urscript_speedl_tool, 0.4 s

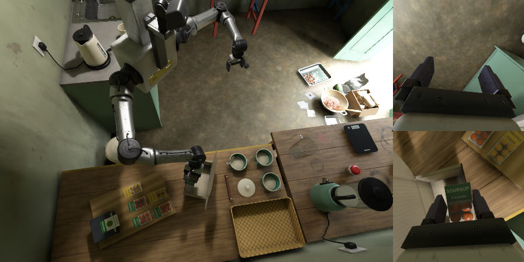R 12 1058 150, -17 83 -54, -96 -1 29, 55. L 310 1025 913, 4 100 -4, -94 3 -35, 94. Base. Camera 1192, 4 93 38, 100 -4 0

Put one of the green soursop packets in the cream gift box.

speedl(in_tool([-0.026, -0.056, 0.002, 0.11, 0.03, -0.17]), a=5) # right
rq_move(112) # right
speedl(in_tool([0.000, 0.000, 0.000, 0.00, 0.00, 0.00]), a=5) # left
rq_move(0) # left
set_base([0.000, 0.000, 0.000])
